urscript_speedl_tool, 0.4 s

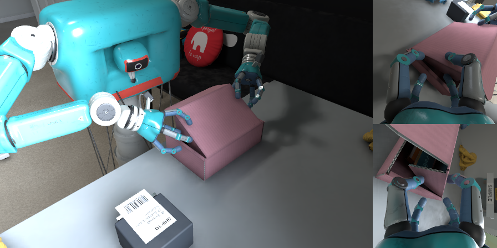R -21 468 591, 83 53 18, 41 -34 -85, 58, tips 0 -36 123, 37 0 123, 0 35 123, -35 0 123. L 165 465 753, -26 54 -80, -55 -76 -33, 56, tips 0 35 123, 35 0 123, 0 -35 123, -36 0 124. Camera 575, -1 59 81, 100 2 0

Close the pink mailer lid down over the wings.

speedl(in_tool([0.007, 0.017, -0.049, -0.01, 0.00, 0.02]), a=5) # right
rq_move(103) # right
set_thumb([0.000, -0.018, 0.000]) # right
set_index([0.021, 0.000, 0.001]) # right
set_middle([0.000, 0.011, 0.000]) # right
set_ring([-0.011, 0.000, 0.000]) # right
speedl(in_tool([0.000, -0.006, -0.003, 0.09, -0.14, 0.02]), a=5) # left
rq_move(110) # left
set_thumb([0.000, 0.015, -0.001]) # left
set_index([0.013, 0.000, 0.000]) # left
set_middle([0.000, -0.013, 0.000]) # left
set_ring([-0.021, 0.000, -0.003]) # left
